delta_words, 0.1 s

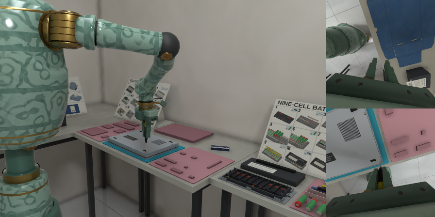R -70 387 1167, 1 100 2, 64 1 -77, 12. L -761 307 1357, 0 100 1, -25 -1 97, 22. Base. Camera 506, 0 22 97, 100 -1 0

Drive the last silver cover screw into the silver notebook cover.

R left 1 away 1 ccw 30 close 12 L right 0 B500500500
